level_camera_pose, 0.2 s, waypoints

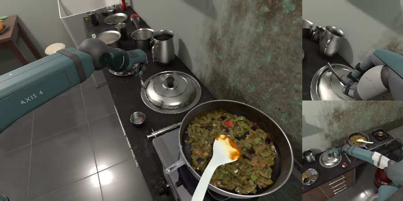R -88 408 506, -2 96 28, 76 -16 63, 0, tips 16 39 123, 21 53 125, 5 51 124. Camera 589, -7 74 66, 100 10 0
R478602376498596528576484563000t500500500i500500500m500500500

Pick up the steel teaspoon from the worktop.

R471610382498598519567487573000t500513495i499492497m500494497
